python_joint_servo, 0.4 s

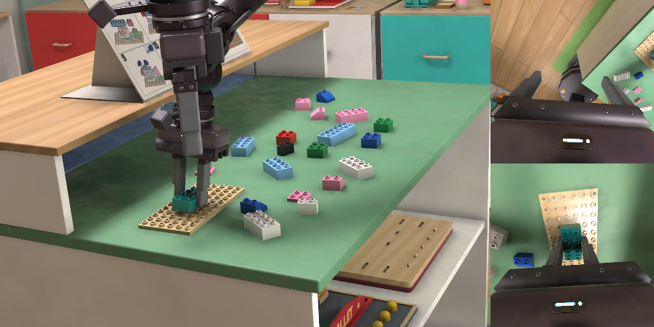R joints 87 4 -124 55 -53 13 74, 599 -43 30, 12 7 -99, 96 -28 10, 30. L joints 125 46 -128 98 -76 22 151, 492 283 246, 0 0 -100, 26 -97 0, 110. Torso joints 717. Base. Camera 241 1167 519, 20 -92 -33, -98 -18 -8
right.servo_j([1.527, 0.063, -2.158, 0.954, -0.917, 0.230, 1.293])
right.gripper.move(0.030)
left.servo_j([2.190, 0.809, -2.230, 1.703, -1.332, 0.388, 2.632])
left.gripper.move(0.110)
torso.move(0.717)
base.move(0.000, 0.000, 0.000)

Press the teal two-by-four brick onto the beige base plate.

right.servo_j([1.508, -0.009, -2.186, 0.832, -0.960, 0.310, 1.260])
right.gripper.move(0.000)
